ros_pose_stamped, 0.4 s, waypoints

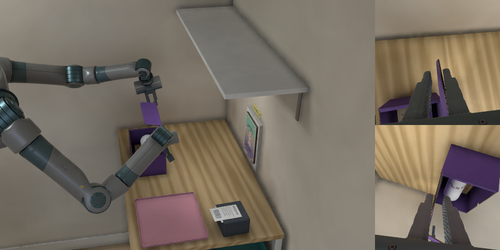R 703 -208 1078, 38 67 -63, -92 34 -19, 18. L 832 150 1083, 28 26 -92, 93 -33 19, 21. Base. Camera -89 -1737 2200, 44 74 -51, 86 -51 0
right_pose: {position: {x: 0.7031, y: -0.2075, z: 1.0780}, orientation: {x: -0.549, y: 0.717, z: 0.169, w: 0.394}}
right_gripper: {position: 0.0184}
left_pose: {position: {x: 0.8321, y: 0.1499, z: 1.0829}, orientation: {x: -0.791, y: -0.580, z: -0.195, w: 0.021}}
left_gripper: {position: 0.0213}
base: {forward: 0.0000, left: 0.0000, turn_left: 0.000}

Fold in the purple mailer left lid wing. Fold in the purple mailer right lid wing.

right_pose: {position: {x: 0.6691, y: -0.1818, z: 1.0701}, orientation: {x: -0.351, y: 0.836, z: 0.074, w: 0.415}}
right_gripper: {position: 0.0133}
left_pose: {position: {x: 0.7942, y: 0.1556, z: 1.0758}, orientation: {x: -0.644, y: -0.760, z: -0.067, w: -0.056}}
left_gripper: {position: 0.0169}
base: {forward: -0.0007, left: -0.0003, turn_left: 0.000}
